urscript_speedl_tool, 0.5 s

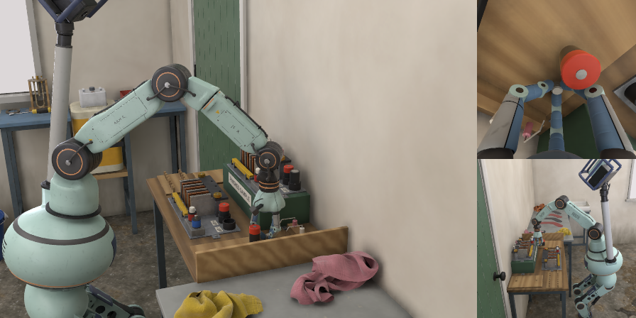R 81 764 1499, 0 100 0, -48 0 88, 13, tips 0 -14 146, 13 8 146, -13 7 146. Base. Camera 782, 0 33 94, 100 1 0

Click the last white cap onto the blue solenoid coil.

speedl(in_tool([0.075, 0.069, -0.120, 0.00, 0.00, 0.31]), a=5)
rq_move(255)
set_thumb([0.000, 0.000, 0.000])
set_index([0.000, 0.000, 0.000])
set_middle([0.000, 0.000, 0.000])
set_base([0.000, 0.000, 0.000])
